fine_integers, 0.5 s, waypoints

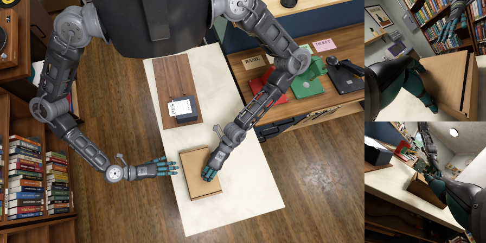R 441 -115 62, 3 39 -92, 6 92 39, 29, tips 55 104 75, 27 143 97, 5 152 104, -18 145 97. L 473 119 69, 18 -22 -96, -72 63 -28, 96, tips 15 12 123, 21 -99 126, 4 -106 125, -13 -107 122. Camera 583 -8 1065, -34 4 -94, 18 98 -2
44065,-11471,6189,1008,30605,6212,2919,5503,10351,7491,2693,14321,9672,496,15218,10394,-1757,14451,9721,47346,11857,6950,-12468,27729,-4208,9600,1524,1222,12263,2077,-9915,12553,398,-10624,12528,-1253,-10687,12155

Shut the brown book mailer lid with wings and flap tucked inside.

42904,-12659,9670,599,30668,6192,2823,5504,10354,7483,2699,14323,9668,447,15352,10194,-1727,14485,9791,47457,11688,6293,-12801,28586,-3263,9600,1572,1197,12362,2014,-9537,12659,398,-10616,12531,-1257,-10691,12154
